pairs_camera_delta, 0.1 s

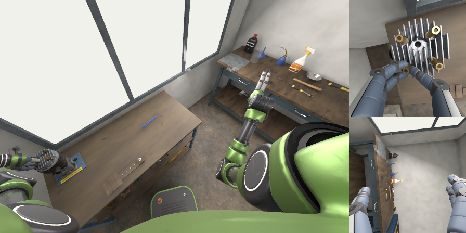R 487 -180 726, 46 -73 51, 0 -57 -82, 126, tips 0 -87 139, 12 86 140, -12 85 140. L -823 286 725, -17 51 85, 89 -29 35, 0, tips 0 10 144, 12 -8 147, -12 -5 145. Base. Camera 1029, 0 -57 -82

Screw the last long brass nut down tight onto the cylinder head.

R: position x=+0 y=+0 z=+0 rotation rx=-0.1 ry=-0.1 rz=+0.1 grip=-1 thumb thumb_x=+0 thumb_y=+0 thumb_z=+0 index index_x=+0 index_y=+1 index_z=-1 middle middle_x=+0 middle_y=+0 middle_z=-1 | L: position x=-1 y=+0 z=-2 rotation rx=-5.1 ry=+14.2 rz=+30.3 thumb thumb_x=+0 thumb_y=-14 thumb_z=-7 index index_x=+0 index_y=+12 index_z=-5 middle middle_x=+0 middle_y=+10 middle_z=-5 | base forward=+0 left=+0 turn_left=+0.0
